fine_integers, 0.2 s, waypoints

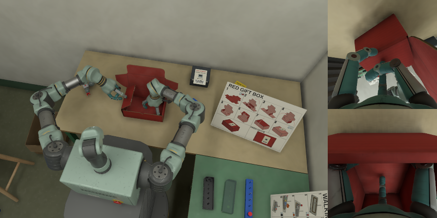R 532 -67 779, -2 5 -100, -89 45 4, 84, tips 0 -50 147, 43 25 147, -43 25 146. L 529 121 869, 3 -63 -78, 100 5 0, 34, tips 0 -27 99, 19 -11 146, -24 -12 147. Base. Camera -200 -277 2163, 47 10 -88, 21 -98 0
53157,-6663,77877,-16331,26678,789,8408,0,-5033,14660,4337,2481,14696,-4310,2499,14647,52881,12127,86948,17782,18675,-6267,3396,0,-2704,9912,1853,-1077,14636,-2350,-1219,14667,0,0,0

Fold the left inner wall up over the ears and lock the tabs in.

53163,-6648,76476,-16185,26481,968,8264,0,-5280,14660,3716,2379,14850,-4337,2523,14649,53020,10520,84348,19559,20617,-3771,3603,0,-2849,10180,1969,-1111,14766,-2388,-1588,14648,0,1,1
